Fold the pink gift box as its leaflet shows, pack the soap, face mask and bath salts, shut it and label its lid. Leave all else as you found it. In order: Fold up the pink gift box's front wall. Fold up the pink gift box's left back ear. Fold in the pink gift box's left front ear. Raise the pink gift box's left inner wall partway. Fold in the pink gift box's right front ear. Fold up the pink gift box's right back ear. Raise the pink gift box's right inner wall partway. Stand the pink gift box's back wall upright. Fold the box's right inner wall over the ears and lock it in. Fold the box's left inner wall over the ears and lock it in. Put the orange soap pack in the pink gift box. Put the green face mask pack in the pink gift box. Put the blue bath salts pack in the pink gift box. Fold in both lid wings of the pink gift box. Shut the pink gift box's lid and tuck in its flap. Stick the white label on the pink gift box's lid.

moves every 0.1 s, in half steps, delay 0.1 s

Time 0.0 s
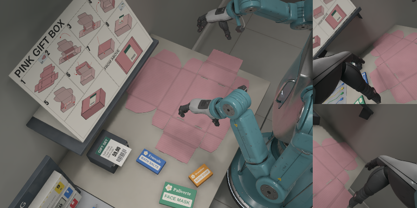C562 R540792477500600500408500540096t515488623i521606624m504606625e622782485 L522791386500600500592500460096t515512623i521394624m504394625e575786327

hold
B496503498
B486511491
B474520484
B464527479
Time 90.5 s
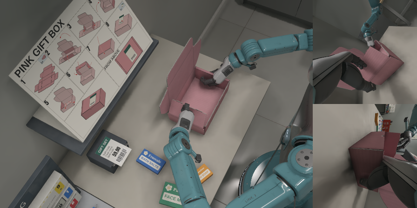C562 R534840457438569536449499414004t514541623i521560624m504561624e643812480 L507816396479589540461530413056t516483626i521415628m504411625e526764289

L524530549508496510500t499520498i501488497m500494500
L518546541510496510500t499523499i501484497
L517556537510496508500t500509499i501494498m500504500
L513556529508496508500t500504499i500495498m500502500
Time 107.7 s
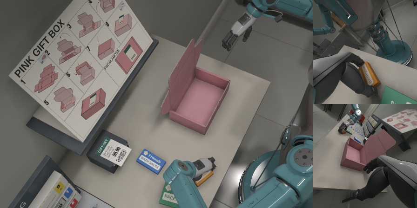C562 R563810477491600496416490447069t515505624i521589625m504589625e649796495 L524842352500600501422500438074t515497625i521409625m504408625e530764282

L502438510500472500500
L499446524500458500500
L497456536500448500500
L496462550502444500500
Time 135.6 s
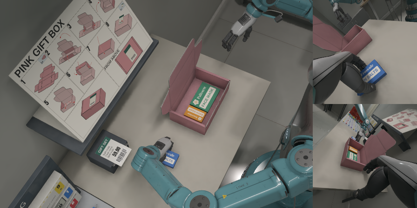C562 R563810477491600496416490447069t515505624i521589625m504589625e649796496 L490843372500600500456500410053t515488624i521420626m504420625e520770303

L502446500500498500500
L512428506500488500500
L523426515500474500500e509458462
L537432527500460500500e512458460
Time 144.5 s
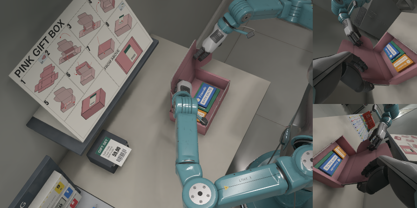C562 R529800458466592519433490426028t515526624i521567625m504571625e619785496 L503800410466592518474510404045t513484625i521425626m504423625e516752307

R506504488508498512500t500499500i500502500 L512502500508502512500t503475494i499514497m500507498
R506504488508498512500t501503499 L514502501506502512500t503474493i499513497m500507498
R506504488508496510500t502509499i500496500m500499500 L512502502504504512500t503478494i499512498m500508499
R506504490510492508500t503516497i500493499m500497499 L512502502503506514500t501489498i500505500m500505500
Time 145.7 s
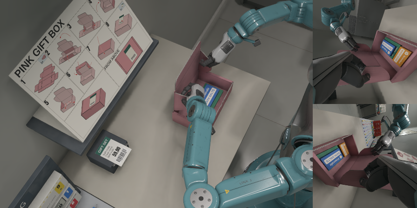C562 R533801452446579529448496415004t516542620i521557622m504564623e625787497 L510801410446579529457504410002t517457620i520443622m504438623e517754304

R510508494510492506500t501513495i500492498m500495499 L508508492500506512500t501487495i500510497m500504499
R510514494512494508500t501514495i500490497m500496500 L508514492501506514500t501486495i500511497m500503500
R512520494512496510500 L510520492503504516500t501485494i500511496m500503500
R512526494512498512500t501515494i499489496m500497500 L510528492505502516500i499512496
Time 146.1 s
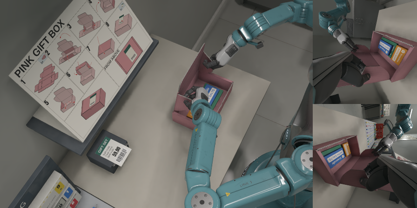C562 R535802451440573532452499412000t517542621i521556623m504557622e628788498 L512802408440573533452501412000t517457621i521444624m504443622e518756302

R510532496511498514500t501516494i499488496 L508534494505500516500t501484493i499513495m500502499
R506538498513498515500i499487495m500498499 L504538496505502518500
R502538500516496513500t501516493m500498500 L500538496503504520500m500502500
R500538502516494511500t501517493i499486495 L498538496501504518500
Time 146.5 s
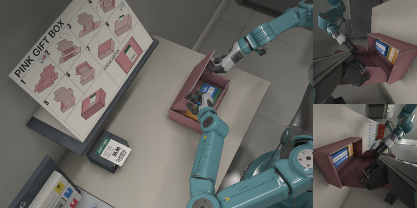C562 R537807450431562537453501412000t516543622i521556624m504555622e634792497 L514807407432563538451499413000t517457621i521444624m504445622e520763299

R500538504516494509500i500486494 L494538498499506518500
R498538508516494507500 L490540500497506518500
R494540508516494505500 L490540500495506518500
R494534508514494505500 L492534502495504514500
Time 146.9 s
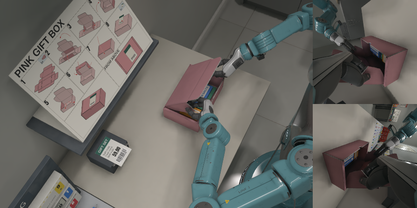C562 R537814451425553540457507410000t517543622i522556624m504554623e639795496 L513814407426553541448493415000t517457621i521444624m504446623e521769298

R496528506512496502500 L492526502498502510500
R496520504508498500500 L494518502498502506500
hold
hold
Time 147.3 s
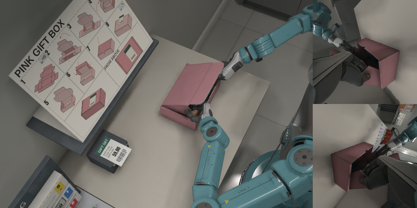C562 R536818452423548542459512410000t517543622i522556624m504554622e640797495 L512818407423548542447488416000t517457621i521443624m504446622e522772298

Lt501483493i499514494m500499500
Rt500508497i499493498
Rt500499500i500501500m500501500
Lm500501499
R498504502t500499500i500502500m500502500
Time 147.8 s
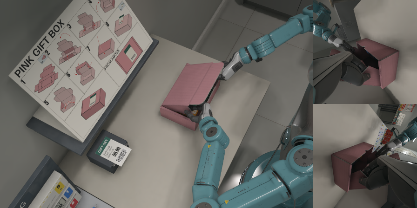C562 R536818452423548542459512410000t517541623i522557625m504555622e640797495 L512818407423548542447488416000t517456622i520443624m504445623e522772298

Rt500499500i500502500m500503500
Rt500498500i500504500m500504500
R500502502500500500500t499490500i500507500m500508501
Rt499488501i500506501m500507502
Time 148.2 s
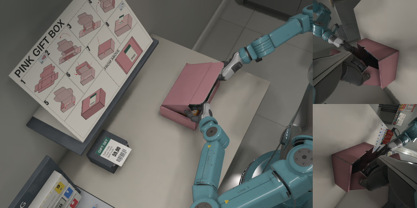C562 R536818452423549542459512410007t517537623i522560624m504558622e640797495 L512818407423548542447488416000t517456622i520443624m504445622e522772299

Rt499487501i499505501m500506502
Rt499493501 Lt501483492i500516493m500503500
Rt499499501m500502501
R500500500t500502500
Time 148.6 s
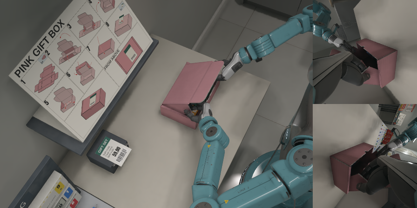C562 R536818452423548542459512410026t515525624i521566625m504565624e640797495 L512818407423548542446488416000t516456621i519443624m504444623e522772299

R508502494498500496500
R523506487494500492500
R533508483492500488500
R541510482493500484500
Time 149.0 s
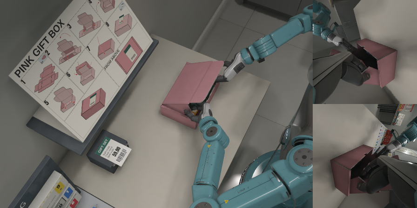C562 R540819450425552540459512409024t515527624i521566625m504566625e641797495 L512818407423548542446488416000t516456621i519443624m504445623e522772299

R544508500493500486500
R545504532
R542498558496502496500
R537492569496504498500t500499500i500502500m500502500
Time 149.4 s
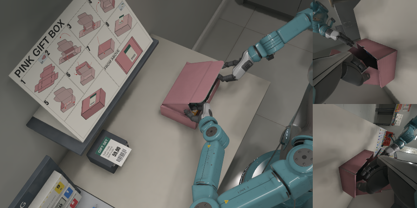C562 R549820453430560538460511409024t515527624i521566625m504566625e647793498 L512818407423548542446488416000t516456621i519444624m504445623e522772299

R513472567486514495500t500495500i500506500m500506500
R478446557470530493500t500498500i500503500m500503500
R450428548456542488500t500495500i500505500m500505500
R436418542450548488500t500496500i500504500m500504500
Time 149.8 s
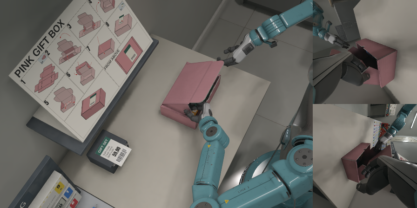C562 R549813466438569538447499415031t515524624i521570625m504570625e654783503 L512818407423548542447488416000t516456621i519444624m504445623e522772299

R437420526450550488500t500494500i500506500m500506500
R440430508448550486500t500495500i500506500m500506500 Li501516493m501502499
R444444490448550486500t500495500
R449454476448552488500i500503500m500504500
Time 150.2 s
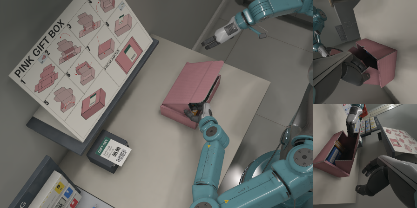C562 R537797470459587527419479445043t515518624i521576625m504576625e638784502 L512818407423548542447488416000t516456621i520444624m504444623e522772299

R451460468448554488500t500495500i500504500m500504500
R453462464448552488500i500504500m500505500 Lt501483493m500502500
R456470456448552488500t500495500i500505500m500504500e419498465 Lt500492497i499507497m500501500
R460482444448550488500t500496500i500503500m500504500 Lt500500499i499500500m500500499
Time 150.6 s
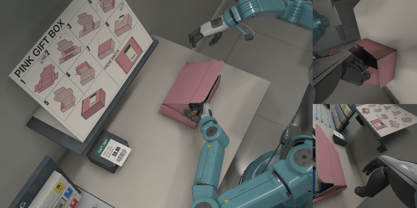C562 R528789462475597504404475489052t515514624i521581625m504581625e619786495 L512818407423548542447488416000t517457622i522444624m505444623e522773299

R465496427450550488500t500495500i500504500m500504500 Lt500501500i500499500m500499500
R467510411450548488500t500495500i500502500m500504500 Lt500501500i500498500m500498500
R472518407454546488500t500495500i500504500m500504500 L504504496t500501500i501498500m500497500
R477520413458542490500t500491500i500509500m500508500 L514504491t500503500i500497500m500496500
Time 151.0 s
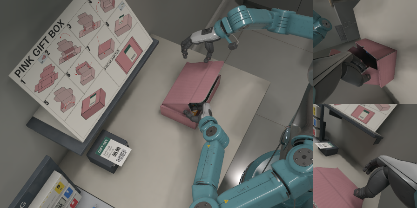C562 R520789444481595476405489531062t515508624i521585625m504586625e603788484 L512818407423549542447488416002t516459622i521442624m505443623e522773299

R484514437470530493500t500487500i500514500m500513500 L527506485t500511501i500493500m500493501
R493506472486514497500t501484500i500514500m500516500 L537510479t499512502i500494501e509508486
R500502494t501481497i500510499m500514500 L529510469m500495502
R502502500t502483495i500508499 L514508454i500498501
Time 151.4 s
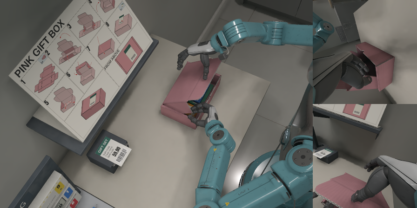C562 R518791433480591463412500548091t515495625i521600626m504601625e596792474 L518820403423549542447488416018t516469623i521435625m505436624e524774297

Rt501487495 L492504440t500502501
Rt500492496 L471500427
Rt500496498 L448494442500500496500t500502500i500498500m499498500
Rt500500499 L431488473498498488500t500500499i500501500m499500500
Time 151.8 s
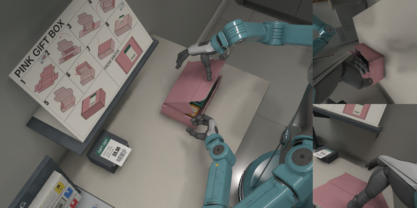C562 R518791433480591463412500548096t516481620i521606624m504606625e597793474 L515820390423549542447488416023t515472625i521434626m505434625e530770284

Rt497503500 L416482509499496482500t500504500i500496500m500496500
Rt500504501 L407476532499496476500t500501500i500499500m500499500
Rt496505502 L414478545497496474500t500506501i500494500m500494500e449432566
Rt498505502 L428484547493494474500t500506500i500494500m500495500
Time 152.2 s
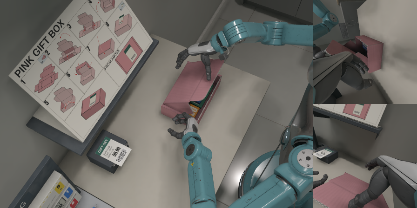C562 R518791433480591463412500548096t516484620i521606624m504607625e597793474 L497817392430560540447495415028t515474624i521432626m504432625e527761285

Rt503504502 L440492546491494474500m500495500
Rt504503501 L455492530495496482500e473420581
L476492511498496492500e493466530
Rt502501500 L494498500e500512496
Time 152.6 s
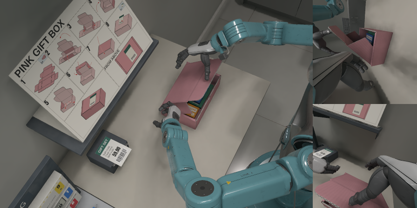C562 R518792434480591463412500548096t517490623i521606624m504607625e597792474 L486815400439571535449499414039t515480624i521426626m504426626e518743303

Rt502499500 Le503530482
Rt498498500 Le503540482
Le505542480
Rt497498500 Le505544484
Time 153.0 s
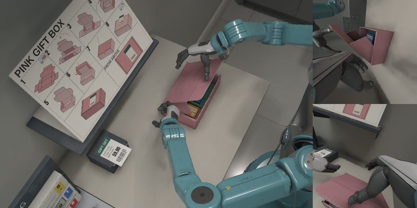C562 R518792433480591463412500548096t519490623i521606624m504607625e597792474 L486815400440572535450500414039t515480624i521426626m504426626e518748301

Rt497497500 Le507544484
Le506544488
Rt501497499 Le509544486
Rt498498499 Le508542490
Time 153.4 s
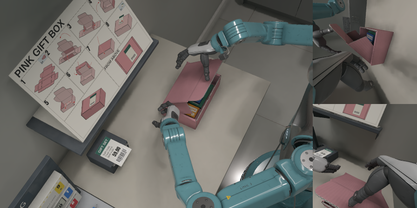C562 R518791433480591463412500548096t517488623i521606624m504607625e597792474 L486815400440572535450500414039t515480624i521426626m504426626e520757298

L496502506498500498500t500503500i500498500m500498500e504540502
L471510537489496480500t500508500i500492500m500492500e482530557
Rt497500499 L449518572478492459500t500502500i500498500m500498500
L456522594474492451500t500506500i500495500m500494500
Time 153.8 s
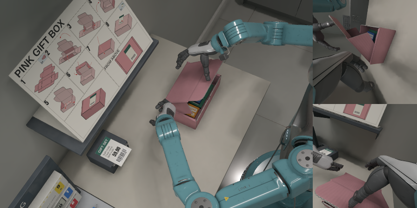C562 R518791433480591463412500548096t516487623i521606624m504607625e597793474 L482817404447579529451500413047t515484624i522422626m504422626e519765301

L478528595476492455500t500502500i500499500m500499500
Rt498500500 L509534590481494463500t500508500i500493500m500493500
L533536585485496471500t500501500i500498500m500499500
L545538578487496479500t500506500i500494500m500494500
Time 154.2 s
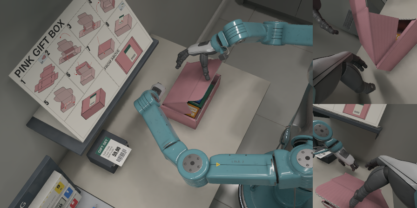C562 R518791433480591463412500548096t515488622i521606624m504607625e597792474 L481824424474596514455501411056t515489624i522418626m504418626e515768333

L547536568489496484500t500509500i500491500m500490500
Rt500500499 L540528542492498488500t500515500i500485500m500485500
L531518517496500492500t501517499i500483499m500482499
L518508501498500496500t501515498i500487498m500485499e500496502
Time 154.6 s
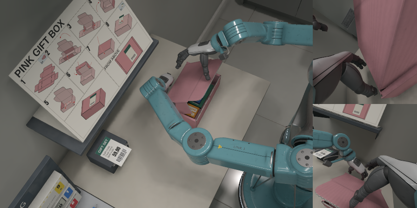C562 R518791433480591463412500548096t514487622i521606624m504607625e597792474 L490831435486599506456500410080t515500625i522405626m504406626e519771352

Rt501499500 Li500492499e498494498
Rt501500501 L502500500t500505499i500496499m500496500
Rt501499501 Li500497499
Rt500500501
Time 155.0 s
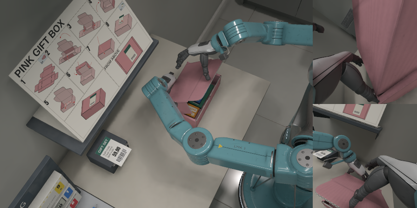C562 R518791433480591463412500548096t515487622i521606624m504607625e597792474 L492832435487599506456500410096t515512623i521394624m504394625e519771352

hold
Rt500501500
hold
hold
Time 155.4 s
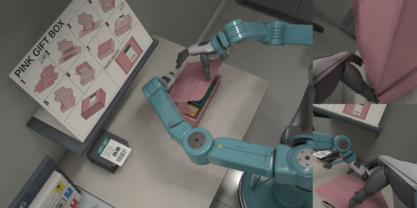C562 R518791433480591463412500548096t516488623i521606624m504607625e597792474 L492832435487599506456500410096t515513623i521394624m504393625e519771352

Lt500499500
Rt499499500 Li500501500
Li499502500
Li499503501
Lt500501500i500501501
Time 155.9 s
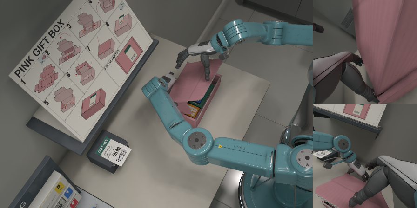C562 R518791433480591463412500548096t515488623i521606624m504607625e597792474 L492832435487599506456500410096t515512623i521395624m504393625e519771352

Li501499500
hold
Li500499500
hold
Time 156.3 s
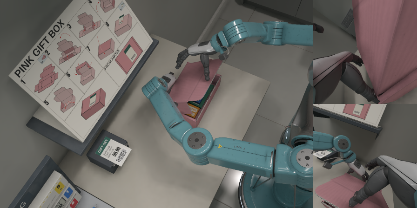C562 R518791433480591463412500548096t515488623i521606624m504607625e597792474 L492832435487599506456500410096t515513623i521395624m504393625e519771352

Rt499498499
hold
R500502502
R502510506498500496500
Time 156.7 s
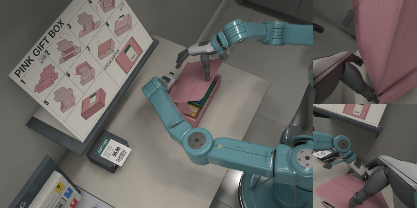C562 R518791433480591463412500548096t515488623i521606624m504607625e597792474 L492832435487599506456500410096t515513623i521394624m504393625e519771352

R508524508496498494500
R520546501
R533566487
R539578481t499500500
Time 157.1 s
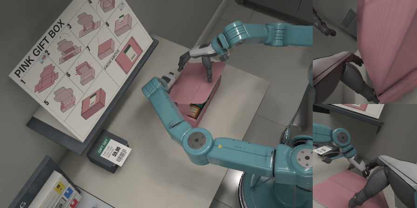C562 R521798434483591461412503547096t515487622i521606624m504607625e600795474 L492832435487599506456500410096t515513623i521394624m504393625e519771352

R537580481502500504500
R531578483506500508500t499501500e558544502
R525574485507500514500e558540500
R521570487509500516500t499501500e560538498
